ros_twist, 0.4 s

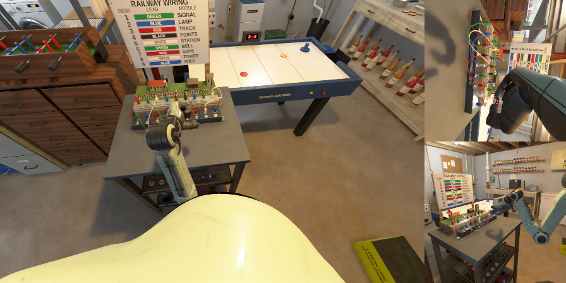R 549 190 172, 63 -50 -59, 64 77 4, 11, tips 22 35 129, 23 77 131, 8 52 89, -14 48 79. Base. Camera 101 15 668, 57 12 -81, 20 -98 0

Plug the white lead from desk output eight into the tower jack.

finished: true
